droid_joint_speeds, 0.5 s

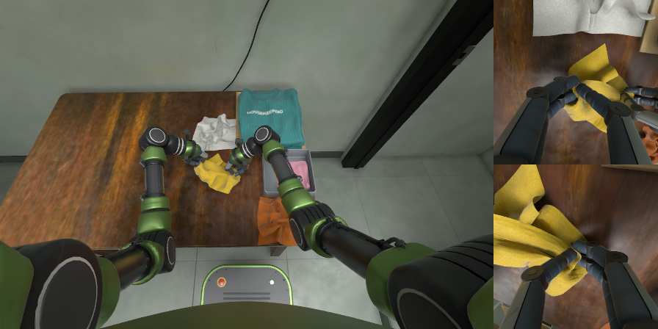R joints -17 22 64 56 -85 86, 545 52 20, -4 26 -96, 26 -93 -27, 0, tips 0 -7 145, 12 5 147, -12 4 147. L joints 10 11 89 52 -94 86, 570 192 67, 19 -17 -97, 4 -98 18, 0, tips 0 9 146, 12 -4 148, -12 -5 147. Torso joints 621. Base. Head 0 60. Camera 100 1 859, 50 0 -87, 0 -100 0

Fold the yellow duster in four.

[0.00, -0.02, 0.05, -0.01, 0.02, 0.04, 1.00, 0.000, 0.000, 0.000, 0.000, 0.000, 0.000, 0.000, 0.000, 0.000, 0.00, 0.01, 0.00, -0.01, -0.01, 0.00, 1.00, 0.000, 0.000, 0.000, 0.000, 0.000, 0.000, 0.000, 0.000, 0.000, 0.000, 0.000, 0.000, 0.000, 0.00, 0.00]
